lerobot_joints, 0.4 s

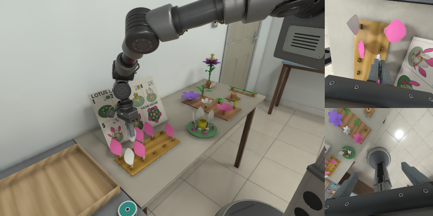R joints 138 28 -94 134 -71 43 -147, 341 -157 613, 0 0 -100, -20 -98 0, 110. L joints 65 59 -115 59 -52 16 27, 379 612 105, -17 -8 -98, 92 36 -18, 5. Torso joints 928. Base. Camera -318 726 623, 82 -31 -49, -35 -94 0
{"right_j1.pos": 138.0, "right_j2.pos": 27.7, "right_j3.pos": -93.8, "right_j4.pos": 133.5, "right_j5.pos": -71.1, "right_j6.pos": 43.2, "right_j7.pos": -146.7, "right_grip.pos": 100, "left_j1.pos": 64.7, "left_j2.pos": 59.2, "left_j3.pos": -115.2, "left_j4.pos": 58.7, "left_j5.pos": -51.6, "left_j6.pos": 16.2, "left_j7.pos": 26.6, "left_grip.pos": 5, "t1.pos": 927.8, "forward.pos": 0.0, "left.pos": 0.0, "turn_left.pos": 0.0}

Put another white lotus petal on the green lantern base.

{"right_j1.pos": 138.0, "right_j2.pos": 27.6, "right_j3.pos": -93.8, "right_j4.pos": 133.3, "right_j5.pos": -71.2, "right_j6.pos": 43.3, "right_j7.pos": -146.8, "right_grip.pos": 100, "left_j1.pos": 70.9, "left_j2.pos": 64.3, "left_j3.pos": -117.0, "left_j4.pos": 83.9, "left_j5.pos": -49.9, "left_j6.pos": 1.3, "left_j7.pos": 10.0, "left_grip.pos": 0, "t1.pos": 927.5, "forward.pos": -0.1, "left.pos": 0.0, "turn_left.pos": 0.0}
